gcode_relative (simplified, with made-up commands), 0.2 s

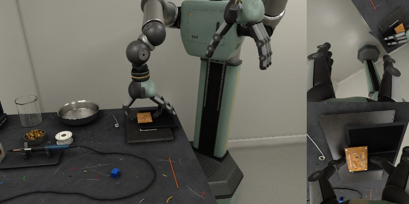R 652 42 30, -5 5 -100, -71 70 8, 58, tips 0 -38 136, 23 102 129, 0 37 137, -23 102 129. L 596 312 282, 0 0 -100, 0 -100 0, 126, tips 0 76 145, 23 -74 147, 0 -74 147, -23 -74 147. Camera 1200 501 433, -72 -55 -43, -61 79 0

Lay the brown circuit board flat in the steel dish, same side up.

T1 G91 G1 X-0.7 Y-0.3 Z-2.2 A0.0 B0.0 C0.0 S51.4
T1 M100 (thumb) 0.0 4.9 -6.6
T1 M100 (middle) 0.0 -3.7 -6.1
